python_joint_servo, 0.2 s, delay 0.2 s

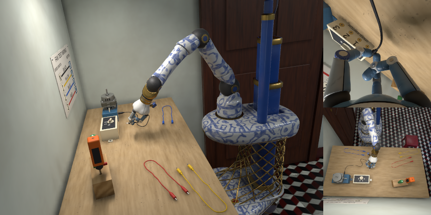R joints -12 25 7 103 -47 34 -44, 617 88 82, 51 -21 -84, -5 96 -27, 12, tips 0 -21 137, -18 -10 95, -1 -1 140. Torso joints 413. Base. Camera 600 1304 664, -11 -92 -39, -98 16 -10
arm.servo_j([-0.211, 0.437, 0.129, 1.803, -0.812, 0.591, -0.767])
arm.gripper.move(0.012)
arm.move_thumb(0.000, -0.021, 0.137)
arm.move_index(-0.018, -0.010, 0.095)
arm.move_middle(-0.001, -0.001, 0.140)
torso.move(0.413)
base.move(0.000, 0.000, 0.000)

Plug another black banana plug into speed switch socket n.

arm.servo_j([-0.221, 0.458, 0.104, 1.814, -0.848, 0.559, -0.732])
arm.gripper.move(0.015)
arm.move_thumb(0.000, -0.014, 0.134)
arm.move_index(-0.018, -0.010, 0.096)
arm.move_middle(0.001, -0.013, 0.134)
